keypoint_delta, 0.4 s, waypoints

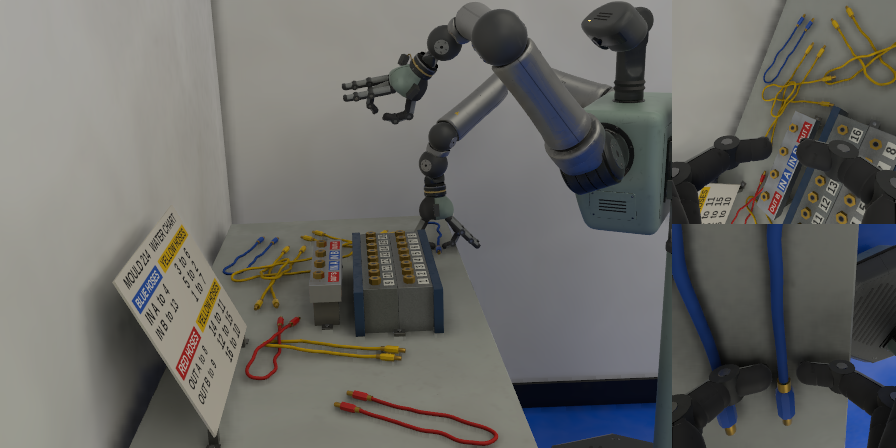R 241 725 2059, 4 99 -10, 100 -5 -9, 16, tips 0 -18 128, 23 101 131, 0 16 130, -23 101 131. L 83 323 1874, -63 71 32, 78 56 30, 16, tips 0 18 129, 23 -102 130, 0 -16 131, -23 -102 130. Base. Camera 726, -2 30 95, 100 5 0

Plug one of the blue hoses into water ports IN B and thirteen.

R501510500496500500504499499t500499501i500502499m500500500r500502499 L500500500496498498503503501t500500500i500498499m500500500r500498499 B500500500
